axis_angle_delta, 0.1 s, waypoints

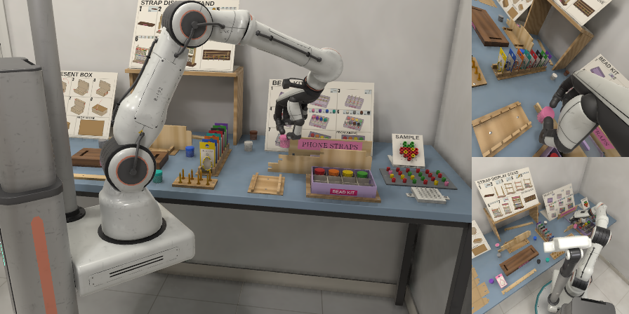R 608 46 149, -2 6 -100, 21 98 6, 13, tips 24 42 154, 25 89 157, 9 63 92, -14 60 82, -31 58 74. Base. Camera -269 -928 543, 54 77 -34, 82 -57 1

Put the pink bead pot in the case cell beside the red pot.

position: 4.7 -8.6 -2.4; rotation: -0.97 -0.24 -0.08 0.6; gripper: 0.0; thumb: 0.1 0.3 -0.1; index: 0.1 -0.2 -0.2; middle: 0.0 -0.1 0.0; ring: 0.0 0.0 0.1; little: 0.0 0.0 0.0
base: 0.1 0.0 0.0
